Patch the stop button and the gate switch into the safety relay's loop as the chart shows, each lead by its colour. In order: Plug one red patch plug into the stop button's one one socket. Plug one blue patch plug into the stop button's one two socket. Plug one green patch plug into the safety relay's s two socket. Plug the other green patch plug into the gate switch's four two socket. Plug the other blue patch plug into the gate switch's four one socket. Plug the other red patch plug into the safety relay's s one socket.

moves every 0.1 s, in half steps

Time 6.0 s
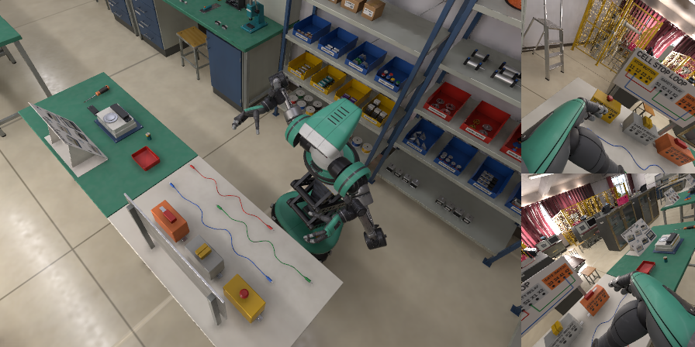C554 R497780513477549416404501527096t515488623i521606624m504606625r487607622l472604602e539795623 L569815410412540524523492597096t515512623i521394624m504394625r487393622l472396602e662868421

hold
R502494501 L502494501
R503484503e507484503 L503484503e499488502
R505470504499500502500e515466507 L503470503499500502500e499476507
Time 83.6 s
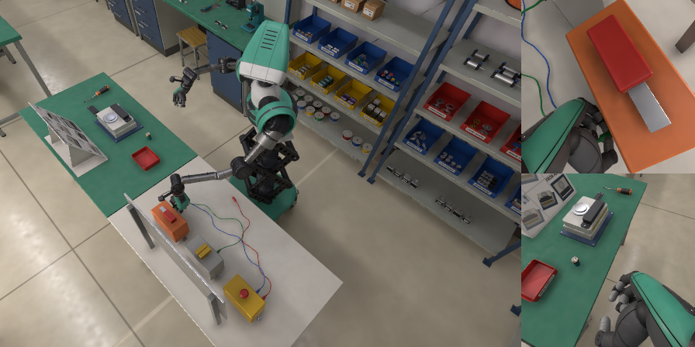C554 R396836605501582443432542560015t517526606i517568608m507543574r490540566l479539559e459815683 L403880464447581526437442553000t517465605i519444607m506455563r490457556l478458551e492834497

L490498491
L489498489
L489500489
L486498486
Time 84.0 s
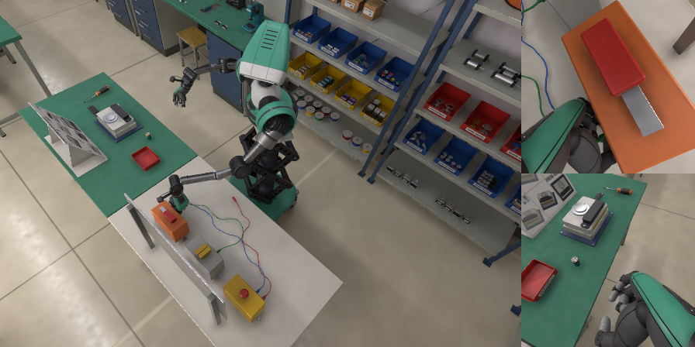C554 R396836606501582443432542560015t517526606i517568608m507543574r490540566l479539559e459815683 L402881462448581526437442552000t516464605i519443607m506455563r490457556l478458551e490833497

L486498486
L489498489t504484492
L491498493
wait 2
L494498496
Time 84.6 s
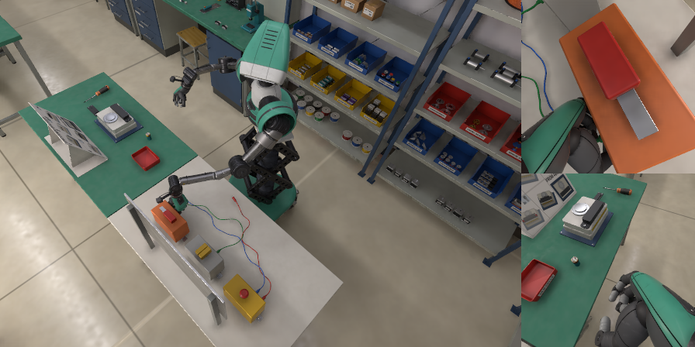C554 R397836606501582443432542560015t517526606i517568608m507543574r490540566l479539559e459815683 L402880461448581526437442552000t516464605i519443607m506455563r490457556l478458551e489831496

L498498501
L501498504
L502498506
L502498506
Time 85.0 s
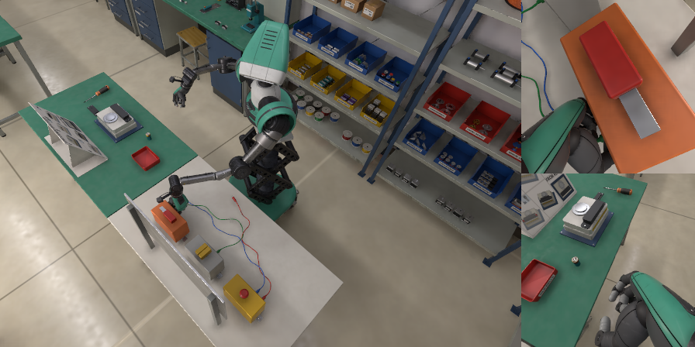C554 R396836605501582443432542560015t517526606i517568608m507543574r490540566l479539559e459815683 L402880462447581526437442553000t517464605i519444607m506455563r490457556l478458551e490833497

hold
hold
Lt502488494i503514491
L499500503t501496498i501505497
Lt500501500i500499500
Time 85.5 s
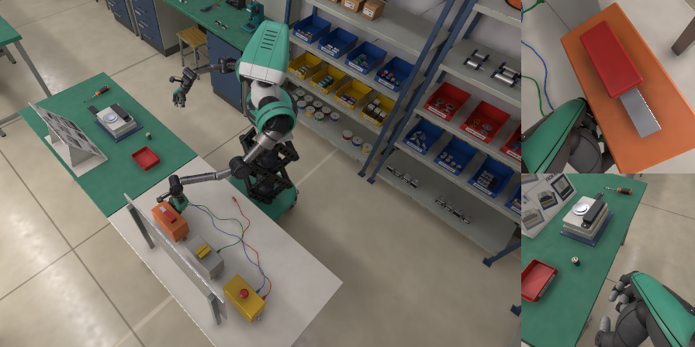C554 R396836605501582443432542560015t517526606i517568608m507543574r490540566l479539559e459815683 L402880462447581526437442553001t518465605i519443607m506455563r490457556l478458551e490833497

L501496504t500501500
L513480506t500502501i500499500
L526462511t500503501i500499500
L544446523496504500500t499506501i499495499m500501502r500501501l500501501
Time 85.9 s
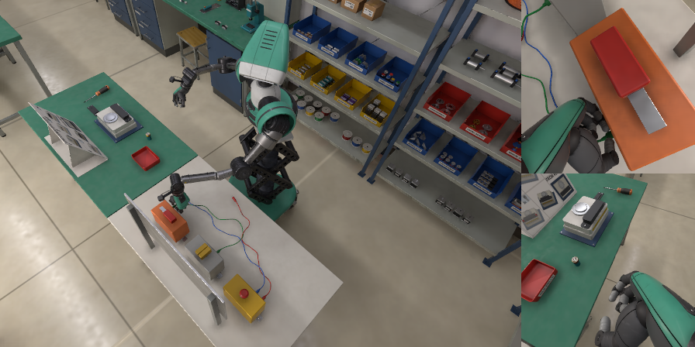C554 R396836605501582443432542560015t517526606i517568608m507543574r490540566l479539559e459815683 L404877463447581526438442553004t518467606i518440608m506455563r490457556l478458551e493835497

L553440537489512500500t499508501i498491499m500501505r500500503
L535458540481526501500t500506501i499492500m500502507r500502506l500501504
L508482538473540502500t500503499m500501507r500501503l501501504e535516490
L493496535469548504500t500500499m500500506r500503504l501501506
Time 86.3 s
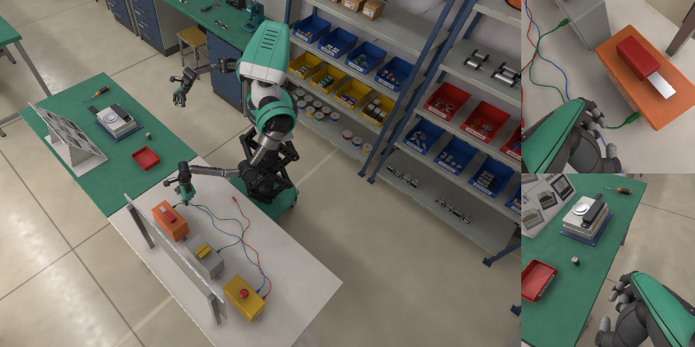C554 R396836606501582443432542560015t517526606i517568608m507543574r490540566l479539559e459815683 L411868471450583524446448566015t517474607i517432607m506457569r490458560l478460553e501841497

L490500534468548506500r500501505
L490502534469548508500m500500503l500501504
L490504534471550507500r500500502l500500502
L491506532473550507500m500500501r500500501
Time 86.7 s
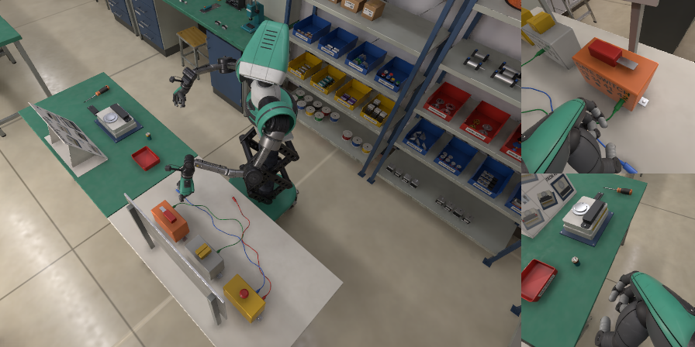C554 R396836605501582443432542560015t517526606i517568608m507543574r490540566l479539559e459815683 L409869478455587521476466591014t517474606i517432608m506457574r490460565l479461559e508843494

L489510532474550506500
L489512532475552501500
L489514532475552497500e516492474
L489514532476552494500
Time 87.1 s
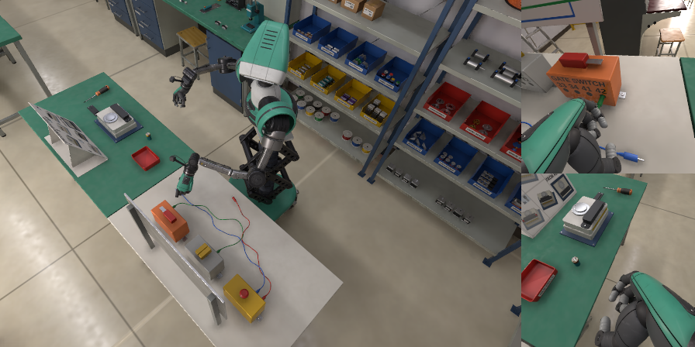C554 R396836605501582443432542560015t517526606i517568608m507543574r490540566l479539559e459815683 L407872485462591519513485598014t517474606i517432608m506457574r490460566l479461559e513842490

L487514533477552492500
L487516533480552487500
L488520530480550482500
L490532528484546481500
